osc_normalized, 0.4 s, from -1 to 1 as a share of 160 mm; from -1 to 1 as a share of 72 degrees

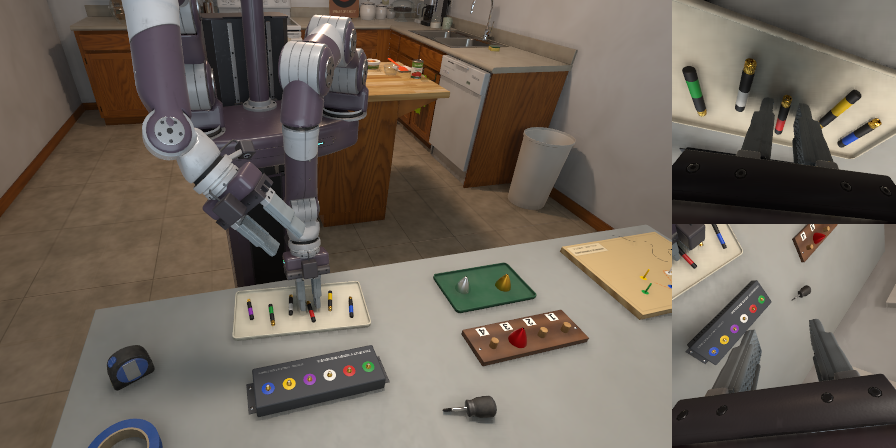R 481 -136 301, 37 59 -72, 42 58 70, 52. L 385 -51 23, 33 -6 -94, 18 98 0, 24. Camera 955 -296 672, -72 39 -57, 45 89 3

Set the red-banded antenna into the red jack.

[0.000, 0.000, 0.000, 0.000, 0.000, 0.000, -0.11, 0.000, -0.002, -0.018, 0.001, 0.000, -0.007, 0.49]
